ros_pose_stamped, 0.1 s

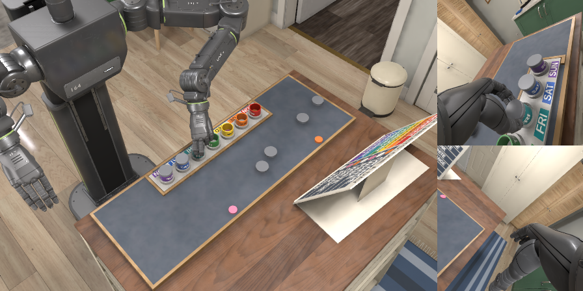R 472 -318 311, 0 0 -100, 100 0 0, 81, tips 13 -10 103, 18 89 104, 3 90 105, -11 90 102, -24 88 86. L 466 117 73, 0 0 -100, -82 57 0, 33, tips 12 -15 104, 20 -61 105, 6 -60 105, -8 -35 47, -18 -35 43. Camera 1142 -370 1106, -48 40 -78, 67 74 -3
right_pose: {position: {x: 0.4720, y: -0.3176, z: 0.3105}, orientation: {x: -0.707, y: -0.707, z: 0.000, w: 0.001}}
right_gripper: {position: 0.0806}
right_thumb: {thumb_x: 0.0125, thumb_y: -0.0104, thumb_z: 0.1033}
right_index: {index_x: 0.0177, index_y: 0.0890, index_z: 0.1043}
right_middle: {middle_x: 0.0033, middle_y: 0.0896, middle_z: 0.1053}
right_ring: {ring_x: -0.0105, ring_y: 0.0899, ring_z: 0.1022}
right_little: {little_x: -0.0237, little_y: 0.0878, little_z: 0.0858}
left_pose: {position: {x: 0.4657, y: 0.1165, z: 0.0729}, orientation: {x: -0.464, y: 0.886, z: 0.001, w: 0.000}}
left_gripper: {position: 0.0331}
left_thumb: {thumb_x: 0.0124, thumb_y: -0.0151, thumb_z: 0.1045}
left_index: {index_x: 0.0202, index_y: -0.0611, index_z: 0.1053}
left_middle: {middle_x: 0.0058, middle_y: -0.0603, middle_z: 0.1051}
left_ring: {ring_x: -0.0085, ring_y: -0.0355, ring_z: 0.0469}
left_little: {little_x: -0.0180, little_y: -0.0351, little_z: 0.0425}

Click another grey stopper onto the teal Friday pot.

right_pose: {position: {x: 0.4722, y: -0.3175, z: 0.3105}, orientation: {x: -0.708, y: -0.707, z: 0.000, w: 0.001}}
left_pose: {position: {x: 0.4653, y: 0.1161, z: 0.0679}, orientation: {x: -0.464, y: 0.886, z: 0.001, w: 0.000}}
left_gripper: {position: 0.0181}
left_thumb: {thumb_x: 0.0136, thumb_y: -0.0344, thumb_z: 0.1004}
left_index: {index_x: 0.0190, index_y: -0.0510, index_z: 0.1033}
left_middle: {middle_x: 0.0054, middle_y: -0.0510, middle_z: 0.1023}
left_ring: {ring_x: -0.0086, ring_y: -0.0357, ring_z: 0.0466}
left_little: {little_x: -0.0177, little_y: -0.0352, little_z: 0.0425}
